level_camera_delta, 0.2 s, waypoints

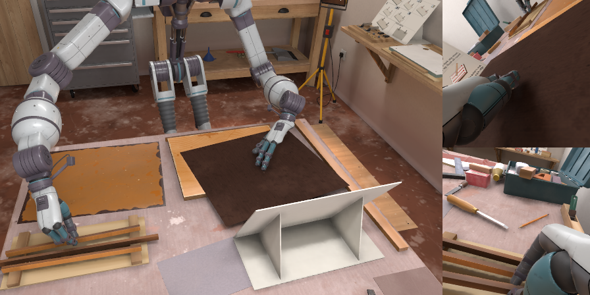R -424 871 763, 32 95 4, 11 1 -99, 0, tips 21 46 153, 24 71 155, 9 54 81. L 233 937 1249, 1 98 -22, 51 18 84, 35, tips 72 -128 92, 37 -177 120, 6 -190 126. Base. Camera 1678, 1 57 82, 100 -2 0

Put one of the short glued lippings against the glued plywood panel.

R499486501500500500500t501511497i502489496m500501498 L501507501505500498485t500500500i501504504m502507508 B500500500
